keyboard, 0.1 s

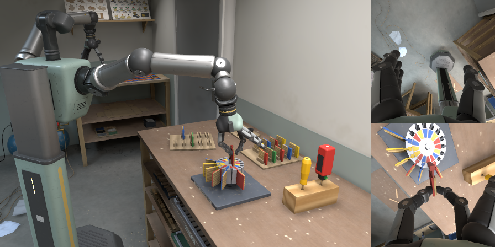R 166 472 978, 16 99 3, 99 -16 -1, 3, tips 0 -9 146, 23 104 128, 0 12 147, -23 104 128. L -612 302 2002, 0 100 0, 92 0 -40, 126, tips 0 76 145, 23 -74 147, 0 -74 147, -23 -74 147. Base. Camera 678, 0 35 94, 100 1 0

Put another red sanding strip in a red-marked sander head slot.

R> f7 s2 x3
